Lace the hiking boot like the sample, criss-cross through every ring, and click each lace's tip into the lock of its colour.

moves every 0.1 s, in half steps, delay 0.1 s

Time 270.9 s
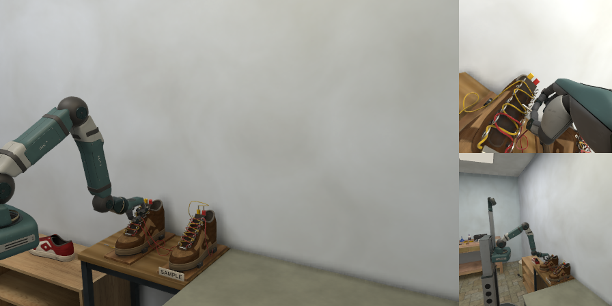C515 R410690694529588538549452573000t518538606i520551608m507544565e371572633

R500514515
hold
R498500501
hold
hold
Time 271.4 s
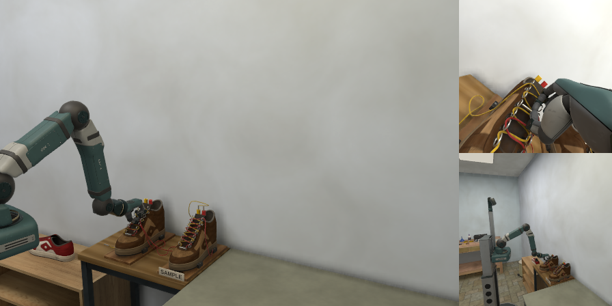C515 R409693698528587539547451573000t518538606i520551608m507544565e371575635

hold
hold
hold
hold
hold
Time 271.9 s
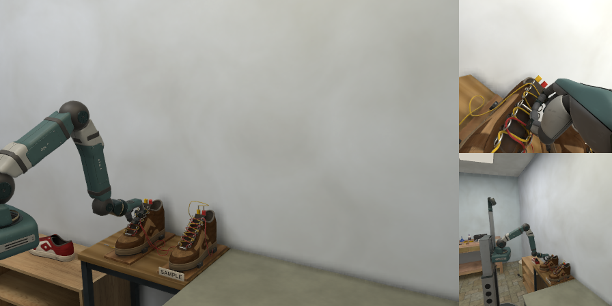C515 R409693698528587540547452573000t518538606i520551608m507544565e371575635

hold
hold
hold
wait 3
R493500503500498500500
R486502508
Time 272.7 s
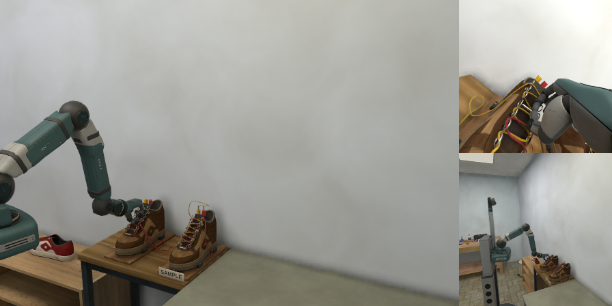C515 R409693698528587540547452573000t518538606i520551608m507544565e371575635

R483502510500496500500
R483504510500496500500
R484506509500496500500
R486506508500496500500
R490504507
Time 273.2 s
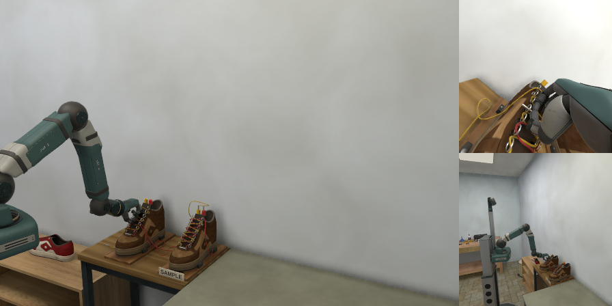C515 R404694700527587540545452575000t518538606i520551608m507544565e369576637

hold
hold
Rm500501499
Rt500502499i499499498m500500502
R500500500t500498500i499505499m500500506
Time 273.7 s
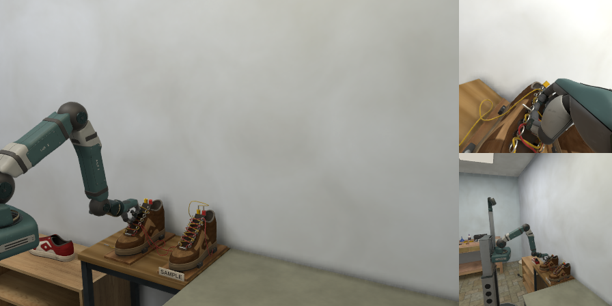C515 R404694701526587541544451575000t518538606i520551608m506544565e369576637

Rt500496501i499509500
Rt500495501i499509500m500500504
Rt500495501m500500502
Ri499502500m500500504
Rt501498500m500500502
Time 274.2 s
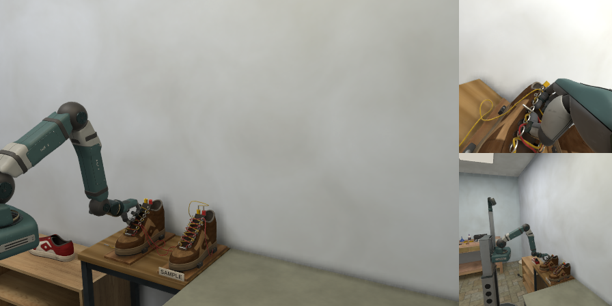C515 R403694701526587541544452575004t517533607i518561608m507544571e369576637

Rm500500502
hold
hold
R499500498
R500500496
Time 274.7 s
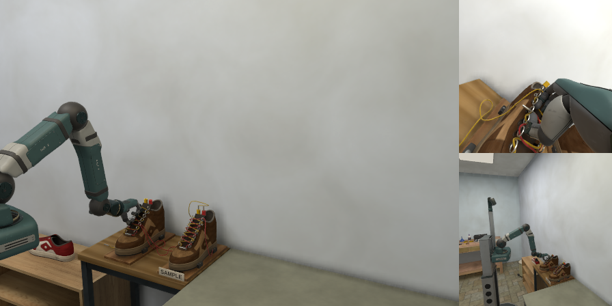C515 R403694701527587541544452575005t518532607i518561608m507544574e369576637

R500498496
Rt500500499
Rt500501500
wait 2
R495486494502500499500
R488476488505500498500
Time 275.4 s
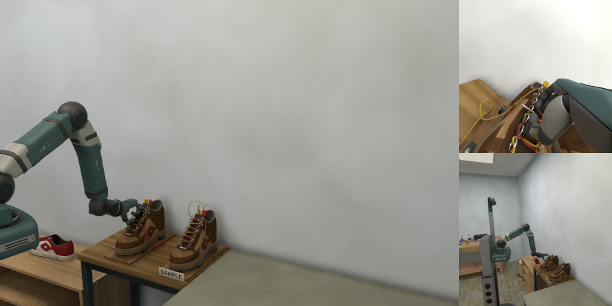C515 R403694700527587541544451575005t518533607i518561608m507544574e368575637

R477482493518498492500
R470496502529496487500
R476512511529496487500
R488522517524498489500
R499524518513498494500
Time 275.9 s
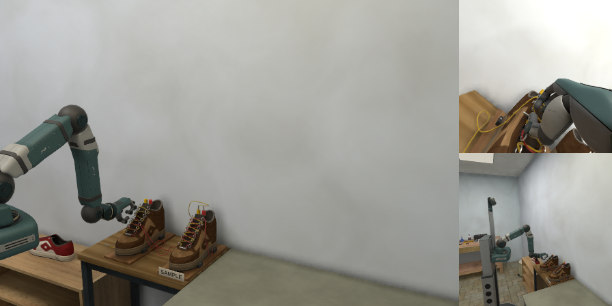C515 R398691700532577555538436567004t518533607i518561608m507544574e368581640

R506522517
R505512511
hold
hold
Rm500500501
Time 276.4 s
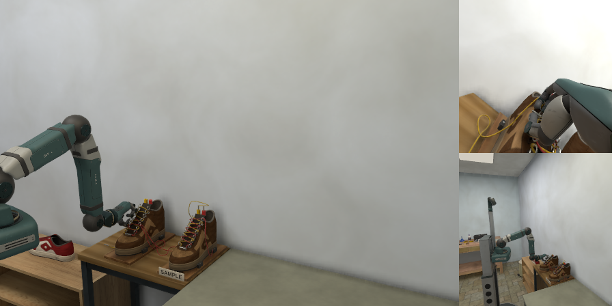C515 R399695704533573560536432563004t518533607i518561608m506543574e369588643

hold
hold
Rm499500501
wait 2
Rt500504500i501495500
hold
Rt500504500i501495500
Ri500495500
Ri500495500
Rt499502500i500495500
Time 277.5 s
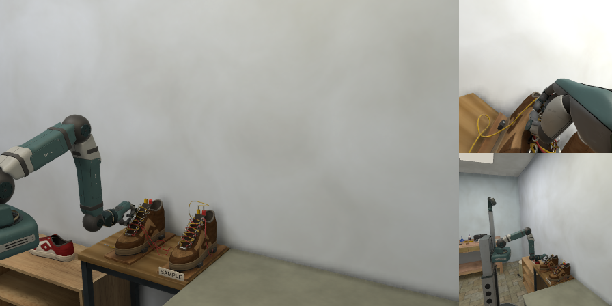C515 R399695704533573560536432563000t518537607i519556608m506543574e369588643

Rt500498499i500499499
Rt500500498i501498498m500500499
Rt500504497i501495497m501500497
Rt500505498
Rm500500497
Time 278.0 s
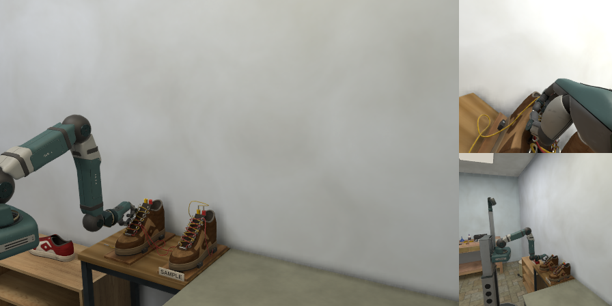C515 R399695704533573560536432563000t518537606i519552607m506543573e369588643

Rm500500497
Rm500500497
Rm500500497
hold
R491500504500498500500m500500497
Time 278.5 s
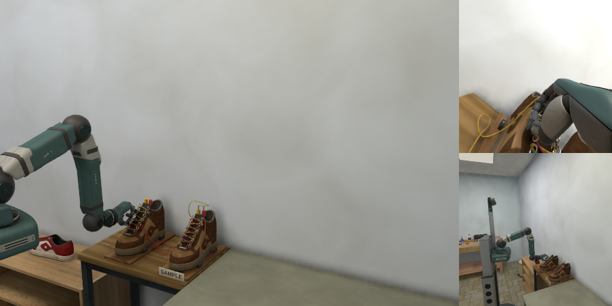C515 R399695704533573560536432563000t517538606i519552608m507543568e369588643

R477496513500494500500
R464482518505494506500
R458458519511496519500m500501499
R463426515517500534500
R471398509524506548500
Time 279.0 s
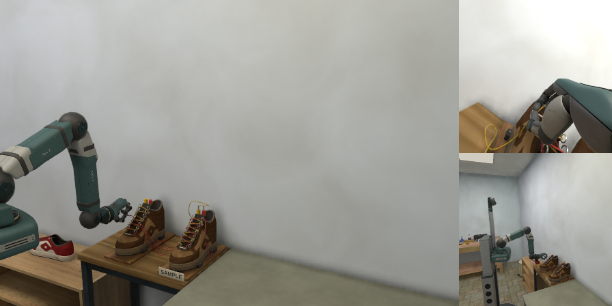C515 R392691707527573563538432562000t517538606i519552608m507543565e365585644

R477382504529508559500
R479378503531510563500
R481378502530510561500
R484376503527510560500
R492372506525510557500
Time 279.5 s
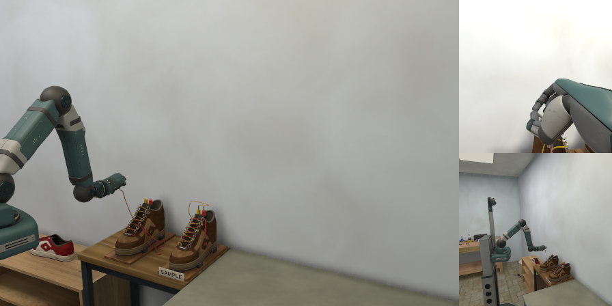C515 R384660709497560580575448542000t517538606i519552608m507544565e357560631

R501366506525510550500
R508364507522510545500
R513362509520510544500
R515360509520510544500
R517360508521510541500
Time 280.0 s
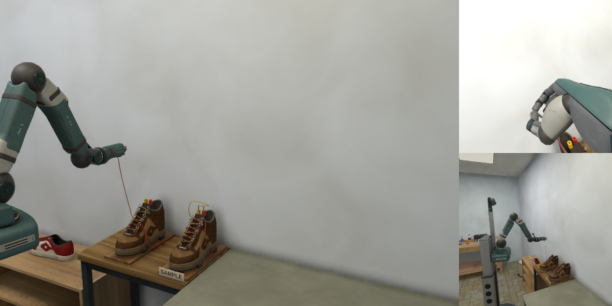C515 R384623712481535592595481527000t517538606i519552608m507544565e346541608

R515358509521508537500
R511360506518506529500
R508358503514504520500
R505356502510502508500
R503356501507500501500
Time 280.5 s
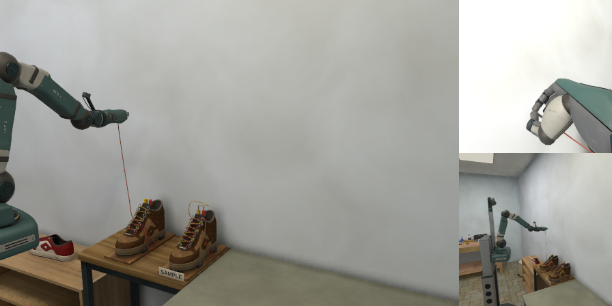C515 R387584714480513597598508519000t517538606i519552608m507544565e336533588

R500356500507500497500
R500356500506500495500
R500356500507500497500
R502368499505500498500
R502388499504500498500
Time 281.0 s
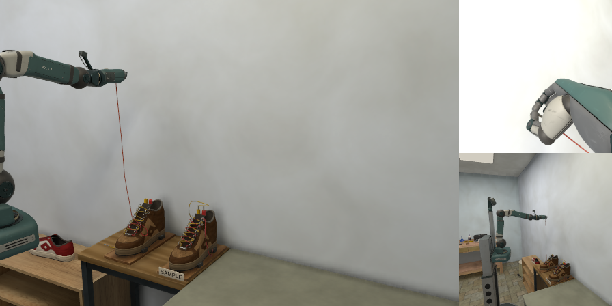C515 R387544714480507598598505520000t517538606i519552608m507544565e331532578

R500408500504500498500
R500422500
R500446500
R502476499
hold
